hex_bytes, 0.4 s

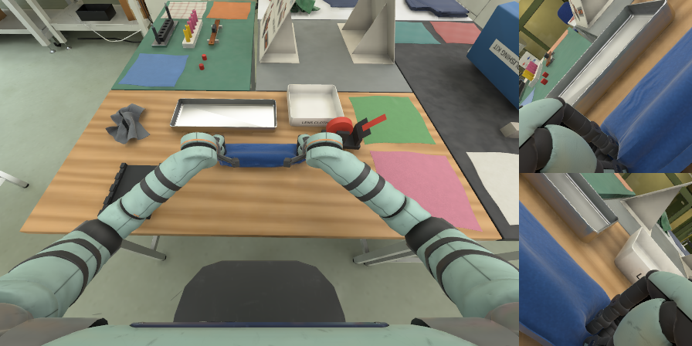R 133 514 377, 0 100 9, 0 -9 100, 2, tips 13 29 104, 18 44 106, 4 44 106. L -122 514 375, 0 100 9, 0 9 -100, 2, tips 12 -30 106, 18 -45 106, 3 -44 106. Base. Head 0 52. Camera 1348, 0 86 51, 100 0 0

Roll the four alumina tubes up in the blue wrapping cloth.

800800800800800800FE18058547F07FC7CA7E48007D27F68007FB8007EB8047FEFFF81E70C78F7E78947B98098477CB800800800800800
